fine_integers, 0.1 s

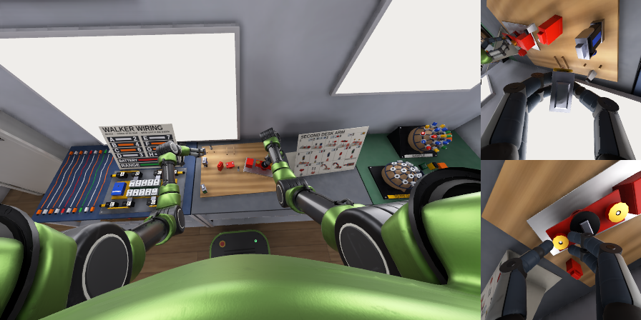R 552 -245 813, 0 1 -100, 68 74 0, 21, tips 0 -20 145, 12 19 146, -12 18 146. L 634 192 878, 25 -73 -64, 51 66 -56, 13, tips 0 15 145, 12 -15 146, -12 -15 146. Base. Camera 101 -5 1703, 49 -4 -87, -8 -100 0
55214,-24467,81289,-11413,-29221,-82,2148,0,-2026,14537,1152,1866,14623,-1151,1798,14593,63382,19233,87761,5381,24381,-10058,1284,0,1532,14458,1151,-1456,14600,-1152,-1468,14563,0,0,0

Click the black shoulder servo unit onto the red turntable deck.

55209,-24537,81314,-3195,-31268,-94,2584,0,-2170,14543,1152,2076,14632,-1151,2002,14601,63348,19229,87791,5381,24377,-10058,49,0,-1432,12803,1151,1236,13205,-1151,1123,13176,-7,-1,-2
